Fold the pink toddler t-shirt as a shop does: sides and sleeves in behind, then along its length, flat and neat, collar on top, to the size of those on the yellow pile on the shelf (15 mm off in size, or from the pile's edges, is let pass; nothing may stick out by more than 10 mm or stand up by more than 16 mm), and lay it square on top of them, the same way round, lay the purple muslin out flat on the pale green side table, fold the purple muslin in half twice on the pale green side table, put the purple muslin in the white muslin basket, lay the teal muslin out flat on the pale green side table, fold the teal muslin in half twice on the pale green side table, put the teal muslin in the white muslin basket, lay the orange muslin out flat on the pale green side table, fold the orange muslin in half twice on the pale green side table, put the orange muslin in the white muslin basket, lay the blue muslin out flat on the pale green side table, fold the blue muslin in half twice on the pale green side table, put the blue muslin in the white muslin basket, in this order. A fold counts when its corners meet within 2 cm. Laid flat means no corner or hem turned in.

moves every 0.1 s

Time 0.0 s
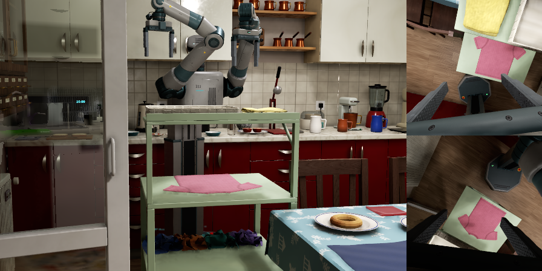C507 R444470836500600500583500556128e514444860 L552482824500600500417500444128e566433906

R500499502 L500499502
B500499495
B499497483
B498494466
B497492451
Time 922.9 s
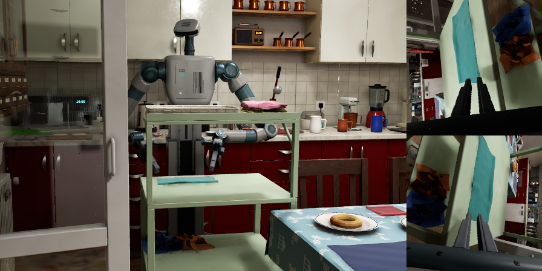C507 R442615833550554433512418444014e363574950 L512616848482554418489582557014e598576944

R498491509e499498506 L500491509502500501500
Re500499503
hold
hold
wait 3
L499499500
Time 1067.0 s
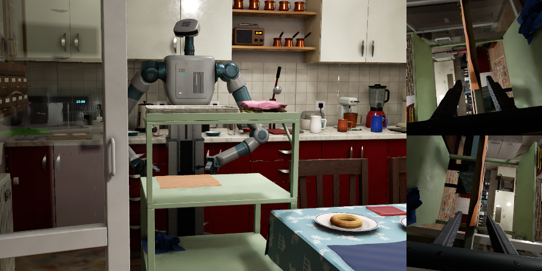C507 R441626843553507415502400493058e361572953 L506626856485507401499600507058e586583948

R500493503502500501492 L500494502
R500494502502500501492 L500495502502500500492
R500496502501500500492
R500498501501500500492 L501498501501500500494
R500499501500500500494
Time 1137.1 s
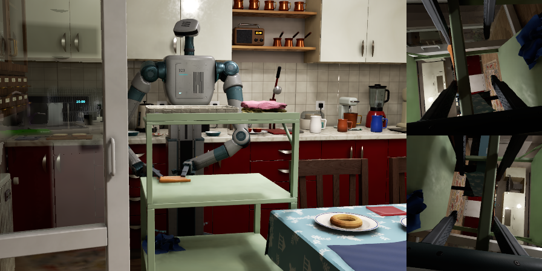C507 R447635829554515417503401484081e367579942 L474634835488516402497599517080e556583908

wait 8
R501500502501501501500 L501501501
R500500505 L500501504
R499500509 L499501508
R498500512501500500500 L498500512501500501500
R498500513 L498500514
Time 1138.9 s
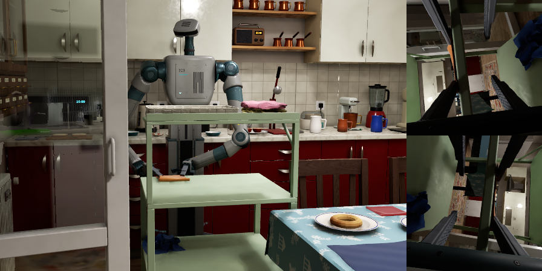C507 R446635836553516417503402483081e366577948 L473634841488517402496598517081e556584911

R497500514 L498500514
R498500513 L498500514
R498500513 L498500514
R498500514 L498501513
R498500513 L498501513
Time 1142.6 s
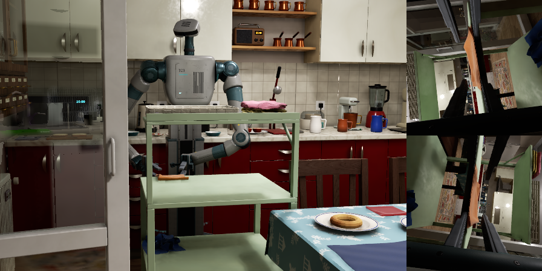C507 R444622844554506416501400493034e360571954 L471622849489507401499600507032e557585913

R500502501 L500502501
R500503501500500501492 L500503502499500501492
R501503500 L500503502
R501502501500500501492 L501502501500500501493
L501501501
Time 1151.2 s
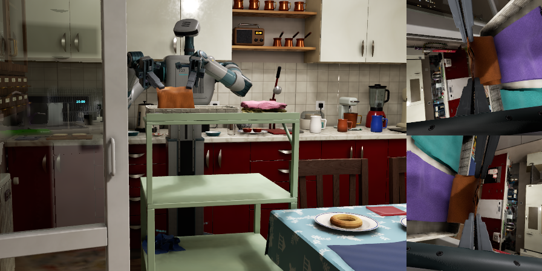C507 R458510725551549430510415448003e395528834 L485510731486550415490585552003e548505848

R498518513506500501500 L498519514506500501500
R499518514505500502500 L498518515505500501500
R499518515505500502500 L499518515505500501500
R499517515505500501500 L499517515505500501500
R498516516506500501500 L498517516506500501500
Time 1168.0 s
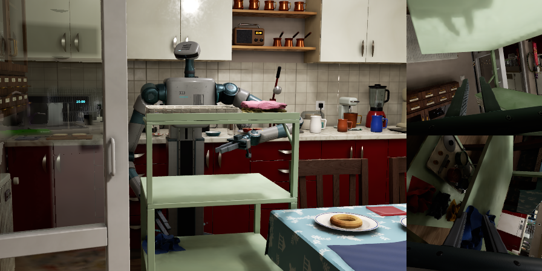C507 R455701839552550430529413460036e380617942 L520589830427517434567500426026e634562928

hold
hold
hold
R500499498
R501499496
R502500493
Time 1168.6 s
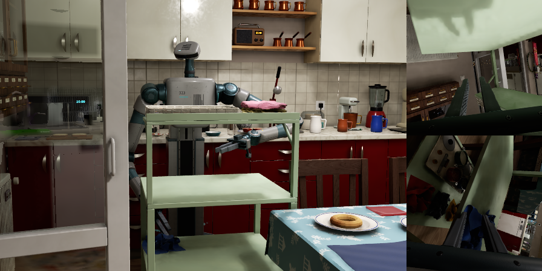C507 R455701837552550431530413460036e380618941 L520589830427517434567500426026e634562928

R502499493
R502499493
R501499493
R501499494
R501498495500500501500
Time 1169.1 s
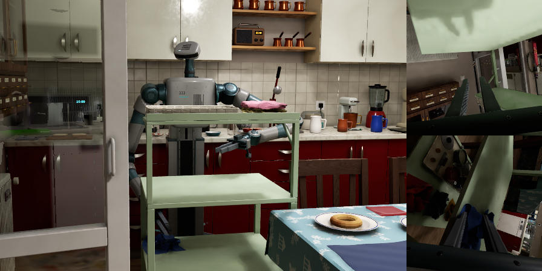C507 R456701834552550431530413460036e381618938 L520589830427517434567500426026e634562928

R501497496
R500496497
R500497498
hold
hold
R499497499496502497500
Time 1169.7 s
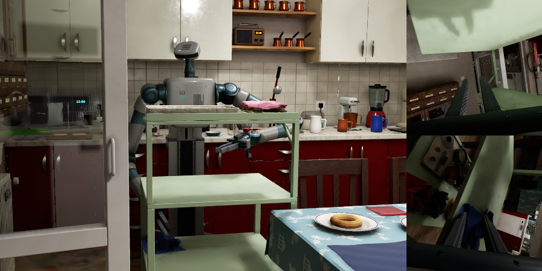C507 R456700833552550431530414460036e382619938 L520589830427517434567500426026e634562928

R499496499492503494500
R498495499489505491500e493498484
R498495498487505490500e495499481
R497495498486506490500
R497495498485506490500
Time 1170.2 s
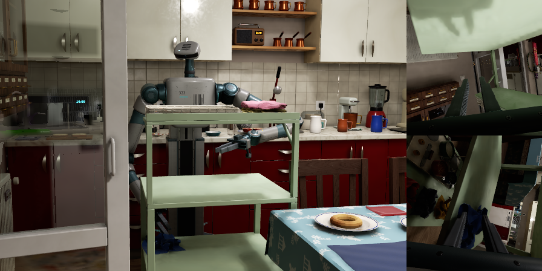C507 R456699832552535422519406471036e381618934 L520589830427517434567500426026e634562928

R497494498484506490500
R498494498485505491500
R499495497489504494500
R499496497
R499497496
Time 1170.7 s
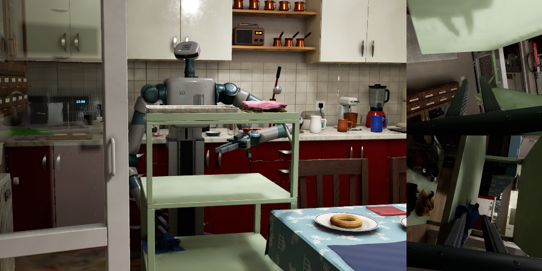C507 R455697831549514414507401487036e387621929 L520589830427517434567500426026e634562928

R499498496
hold
hold
hold
hold
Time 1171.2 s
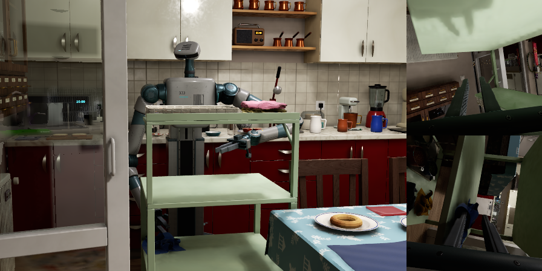C507 R455696830549514414507401488036e387621928 L520589830427517434567500426026e634562928

R499501500500500499492
R499502499
R499503499500500500496
R499503498
R499503499499499500500
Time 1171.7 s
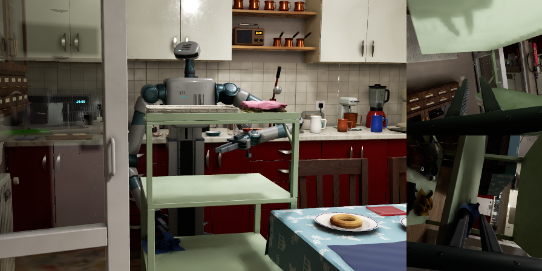C507 R455697829549514414507401488024e388621927 L520589830427517434567500426026e634562928

R498503498
hold
R499501498
R499500497
R499499497
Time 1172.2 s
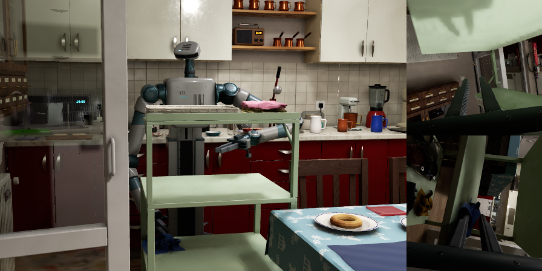C507 R454698829549513414507401489024e388621925 L520589830427517434567500426026e634562928

hold
R499499499
hold
hold
R500502499501500500492
R500504499
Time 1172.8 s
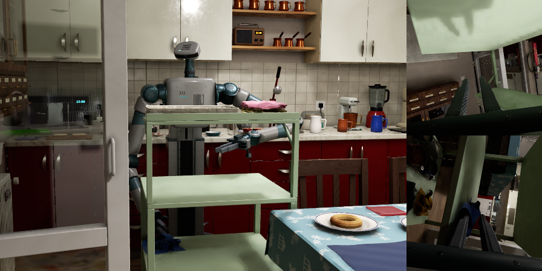C507 R454698828549513414507401488023e388621925 L520589830427517434567500426026e634562928

hold
R500502500500501500493
hold
R500500500500501500497
hold
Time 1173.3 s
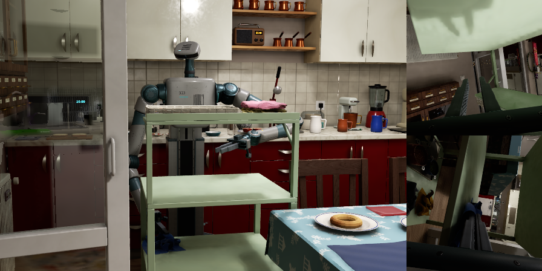C507 R454700827549514414506401488002e390622924 L520589830427517434567500426026e634562928

R500499500500500500497
hold
hold
hold
R503493505503500502500
R507485509506500504500
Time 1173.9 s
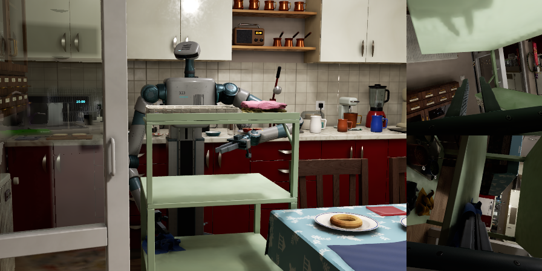C507 R455699828548516414507401486002e389622925 L520589830427517434567500426026e634562928

R511478512508499505500
R513475513508499505500
R514474513508499505500
R513474514508499504500
R510475518510499503500
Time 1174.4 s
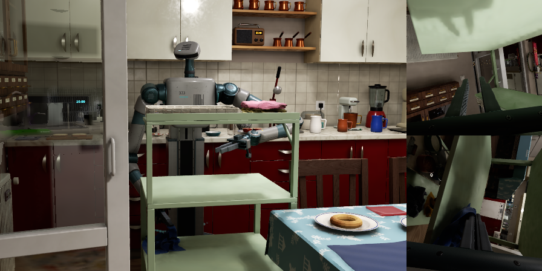C507 R460690833548530417515405474002e385620941 L520589830427517434567500426026e634563928

R506477523511500500500
R505478527512500499500
R504479529513500498500
R503479529513500498500
R503480529513500498500
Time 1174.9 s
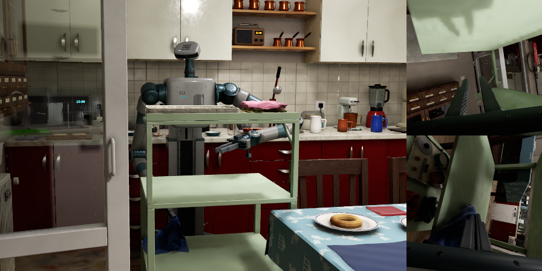C507 R463681843549544424514411457002e396618963 L520589830427517434567500426026e634563928

R502481529513500498500
R502482527513500498500
R501487520
R500492511505500499500
hold
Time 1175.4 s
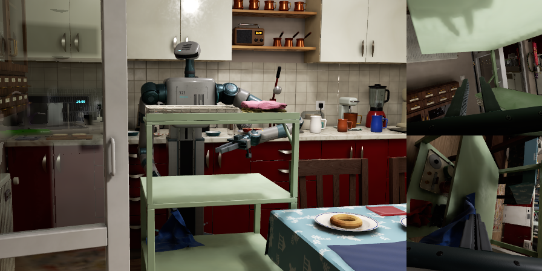C507 R463676852549552431512417446002e407615976 L520589830427517434567500426026e634563928

hold
hold
hold
R500498501 L499498501
R500494500e503495500 L499494501e500495500
R500487500e503487500 L499486500e500487500
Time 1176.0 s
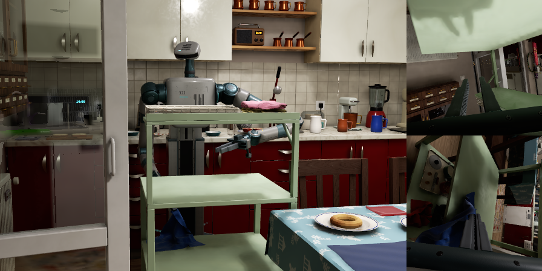C507 R463675852550552431512417446002e407615977 L520589830427517434567500426026e634562928

R499478500e502479500 L499478500e500478499
R499470501501501500500e502474501 L499470501e501471498
R499467501e502472502 L499467501e501468498
R499466501e502472502 L499466501e501468498
R499471500500500500500e501473500 L499469500e500471499
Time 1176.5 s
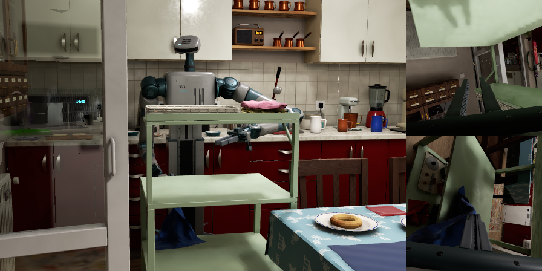C507 R463664852549553431512417445002e408605977 L520578830427517434567500426026e634551927

R499473500e500473500 L499472500e500473499
R499473500e500473499 L499473501e499474500
R499472501e500472500 L499472501e500473500
R499471501e501472500 L499471501e500472500
R499472501e500472500 L499471501e500472500
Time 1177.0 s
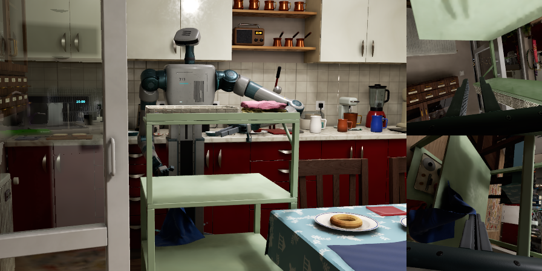C507 R463653852549553431512417445002e408594977 L520567830427517434567500426026e634540927

R500472500e500472499 L498472501e500473499
R500474500e499472499 L498473501e499474500
R499478500e498473497 L498478501e498478501
R499486501e498481498 L499485500e498485501
Re499490499 Le499493501
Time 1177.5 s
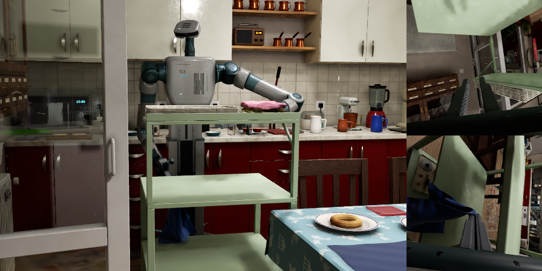C507 R463643852549553431512417445002e408583977 L520557830427517434567500426026e634530928

hold
hold
hold
hold
hold
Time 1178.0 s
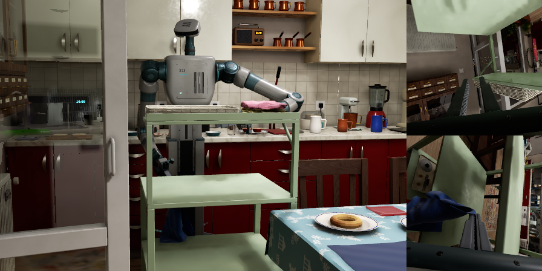C507 R463643852549553431512417445002e408582977 L520557830427517434567500426026e634530928

hold
hold
hold
hold
hold
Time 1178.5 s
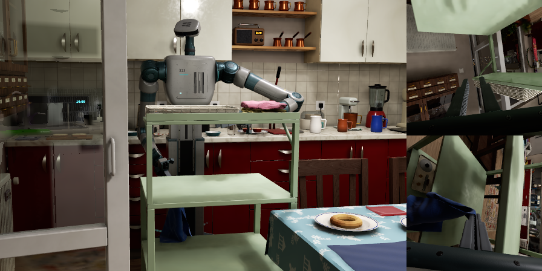C507 R463643852549553431512417445002e408582977 L520557830427517434567500426026e634530928

hold
hold
hold
hold
hold
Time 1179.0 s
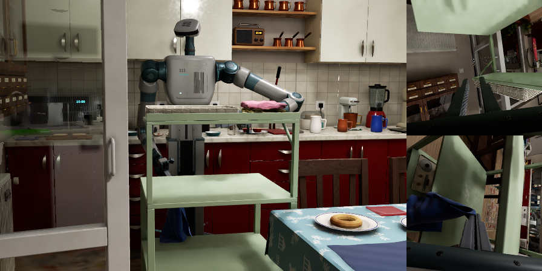C507 R463643852549553431512417445002e408582977 L520557830427517434567500426026e634530928

hold
hold
hold
R495484502505499500500 L500501502
R490470503510498500500 L502504502
R486457505515497500500 L503506502
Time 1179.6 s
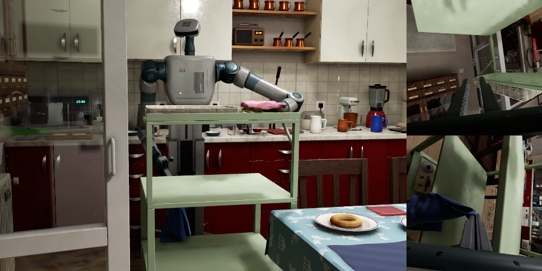C507 R463639852550556433512420442002e409582977 L520557830427517434567500426026e634530928

R485454506516497500500 L504506502
R484453506517497500500 L504505502
R484453504517497501500e494511475 L504506502
R487456498515498501500 L503508502
R491460490514499501500 L503509502
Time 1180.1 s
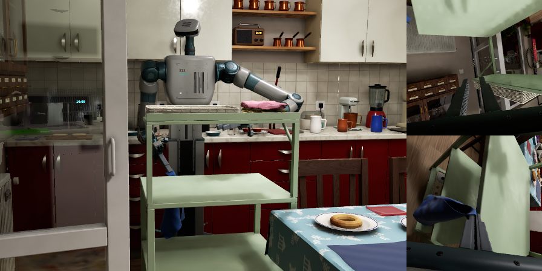C507 R457621854552569449515434426002e408585971 L522560831427517434567500426026e634532931

R494464483513499502500 L503510503
R495465479512499502500 L502510503
R495465478512499502500e498517429 L502511504
R495465478512499502500e497513427 L502511503
R495465479512499501500e484507423 L502511504
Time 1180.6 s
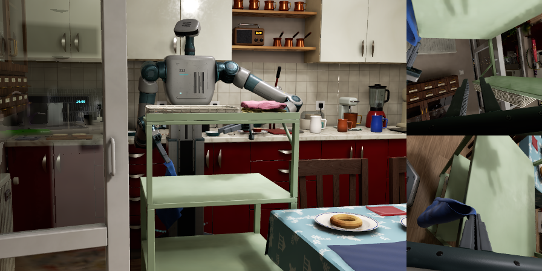C507 R455607846550578462517448416002e407592946 L524565832427517434567500426026e633535934

R496465479511499502500e469500420 L502511504
R497463479509500502500e459493421 L501510503
R500460479506500501500e458486423 L499509502
R502457479504500501500e460481425 L498509502
R504456479503500501500e463476426 L498509502
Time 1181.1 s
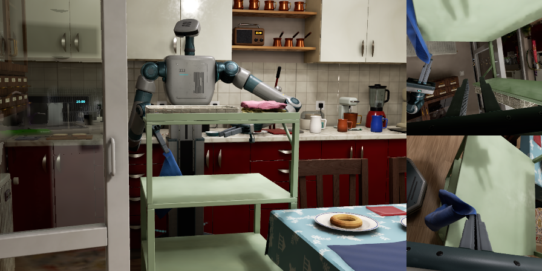C507 R455592837548583472518459411002e393589915 L524569833427517434567500425026e631538936

R504456479503500501500e466471426 L498509502
R504456479503500501500e468466427 L498510502
R504456479503500501500e470461429 L497510502
R504456479503500501500e473457432 L497509502
R504456480503500501500e475453435 L498509502
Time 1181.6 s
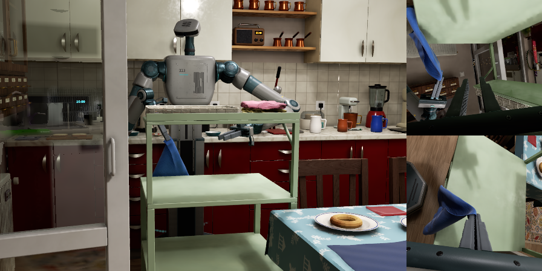C507 R457574828546585475519463409002e380576886 L524573833427517434567500425026e630542937

R504456480503500501500e477450439 L499509502
R504455480503500501500e479447442 L499509502
R504455479503500501500e482445446 L498510502
R505456481e484444451 L495510502500501500500
R506457483501501501500e486444457 L493510502
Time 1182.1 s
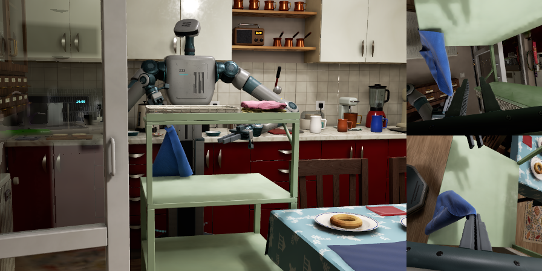C507 R459557819544587478520467408002e372554862 L523578833427517434567500425026e628545939

R507458485e488443461 L492510503499502500500
R508458486500501501500e490442464 L492510503
R508458486e492442467 L492510503
R508457486500500501500e495443470 L492509502500501500500
R508457485500500501500e500448473 L491510502
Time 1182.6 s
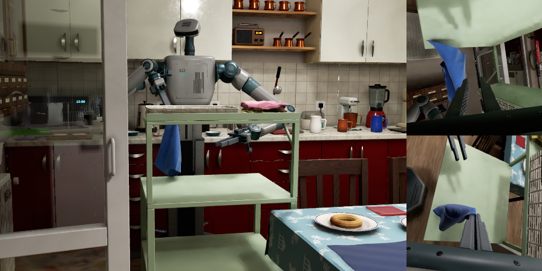C507 R462540813542588478519467407002e368531848 L520582834425517436565500424026e625549939

R507457485e503449476 L491510503500501500500
R508458486500501501500e506452478 L491510503499501501500
R507460487499501502500e504452481 L492509503499501501500
R505470491e503466487 L494507502
Re502480493
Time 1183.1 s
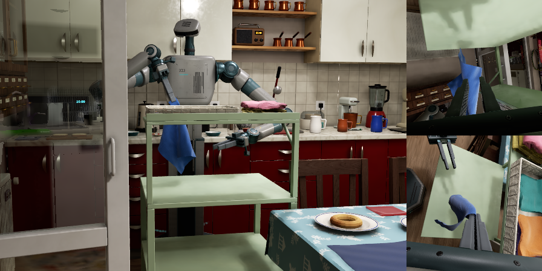C507 R465524807540589477519467407002e370512839 L517586834424516437564500423026e622553939

hold
R500498501500500499500
hold
hold
hold
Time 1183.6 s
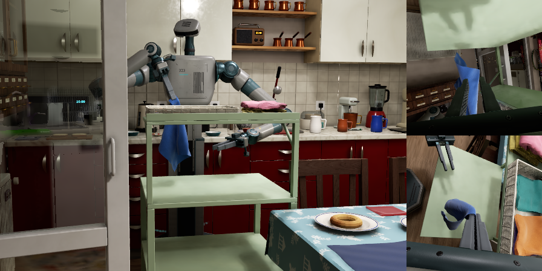C507 R465523806540589477519467407002e369510839 L516586834424516437564500423026e622553939

hold
hold
hold
R500499502
hold
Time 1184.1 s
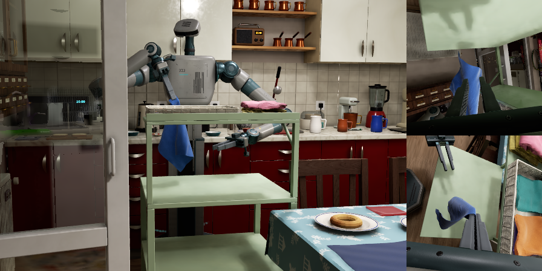C507 R465523806540589477519467407002e369510839 L516586834424516437564500423026e622553939

hold
hold
hold
hold
hold
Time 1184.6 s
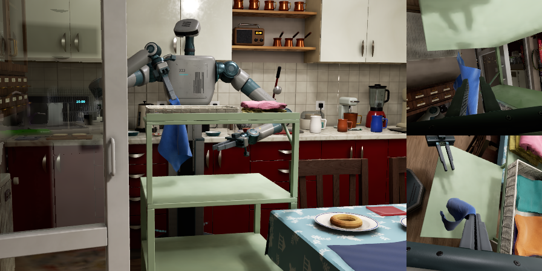C507 R465523806540589477519467407002e369510839 L516586834424516437564500423026e622553939

hold
hold
hold
hold
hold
